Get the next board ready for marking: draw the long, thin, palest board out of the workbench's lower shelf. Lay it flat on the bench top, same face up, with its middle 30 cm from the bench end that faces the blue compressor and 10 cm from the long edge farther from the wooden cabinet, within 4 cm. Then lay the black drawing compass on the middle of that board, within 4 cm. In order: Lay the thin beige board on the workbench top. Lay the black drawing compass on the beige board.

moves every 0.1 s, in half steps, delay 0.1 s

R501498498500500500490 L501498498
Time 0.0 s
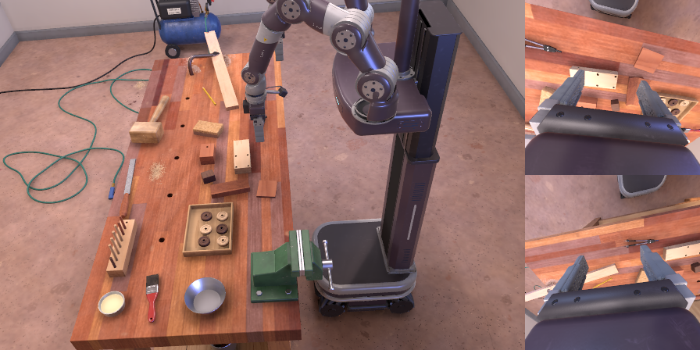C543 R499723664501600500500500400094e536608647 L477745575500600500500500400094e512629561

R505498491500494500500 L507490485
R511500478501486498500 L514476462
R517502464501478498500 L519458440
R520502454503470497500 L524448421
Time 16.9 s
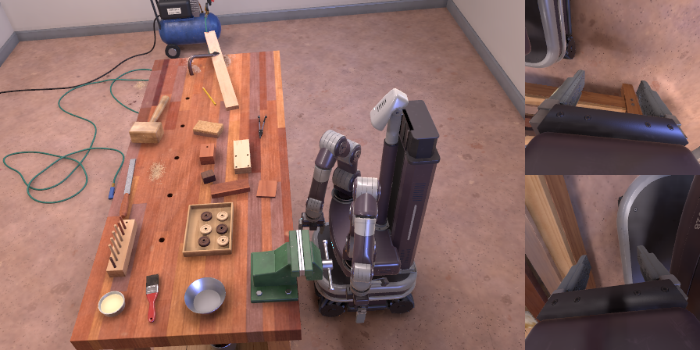C543 R520916600493598517600507502084e545796612 L555886483500600501500501400094e565787536

R420506459
R412506455
R411506454499498502500
R411506454
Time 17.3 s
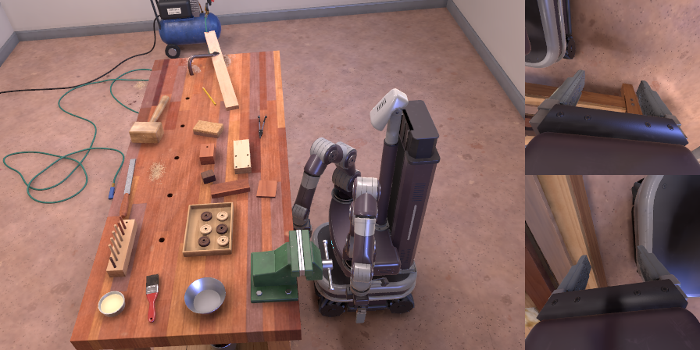C543 R504917592494598517600506502084e535801606 L555886483500600500500500400094e565787536

R411508454
R411510454
R412512458
R420518467
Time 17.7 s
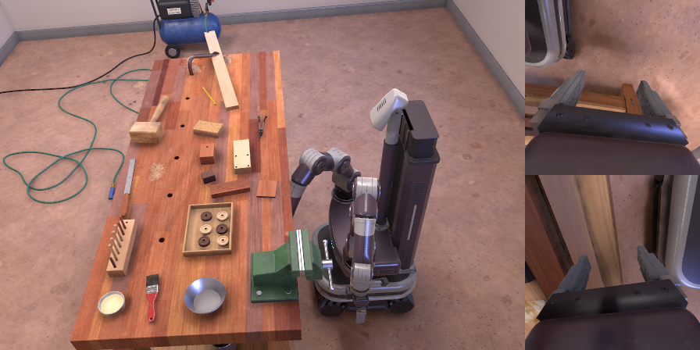C543 R485919582494598518600506503084e524810600 L555886483500600500500500400094e565787536

R431524476
R449526486
R465524495
R482514500
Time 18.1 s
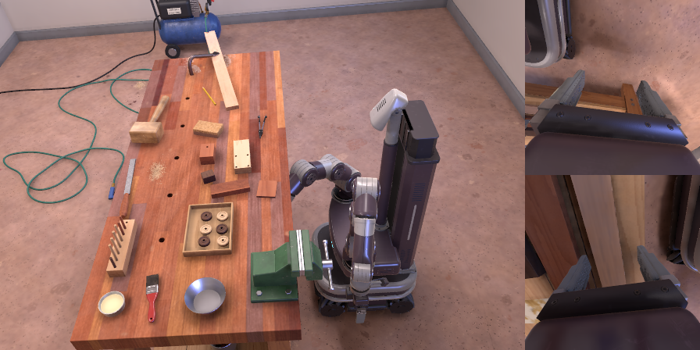C543 R470924577494598518600506503084e515820596 L555886483500600501500501400094e565787536

hold
hold
hold
hold
R500500500
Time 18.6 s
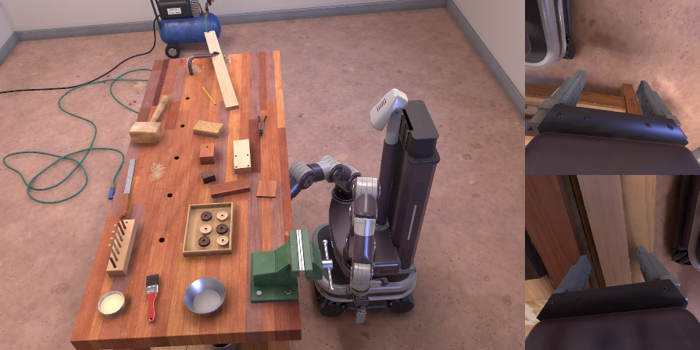C543 R468926577493598517600507503084e513822596 L555886483500600501500501400094e565787536

R498504499
R497508497
R496508499
R497508500
R500510500
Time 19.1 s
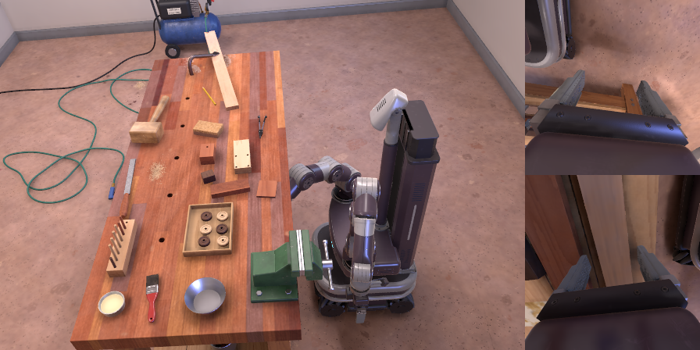C543 R467928576493598517600507503084e513823595 L555886483500600501500501400094e565787536

R500510500
R500510500
R500510500
R500510500
